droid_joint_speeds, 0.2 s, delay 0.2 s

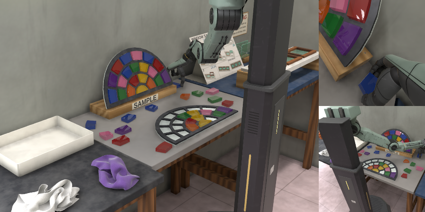R joints 54 47 39 34 -71 -70, 590 -495 22, 0 -1 -100, 99 15 0, 66, tips 20 12 149, 30 98 150, 8 97 150, -13 48 73. Torso joints 646. Base. Camera -641 1706 927, 48 -79 -39, -85 -52 1

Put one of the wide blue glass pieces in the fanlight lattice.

[0.00, -0.04, 0.23, -0.03, -0.16, 0.11, 0.55, 0.000, 0.000, 0.000, 0.000, 0.000, 0.000, 0.000, 0.000, 0.000, 0.000, 0.004, -0.012, 0.000, 0.000, 0.000, 0.00]
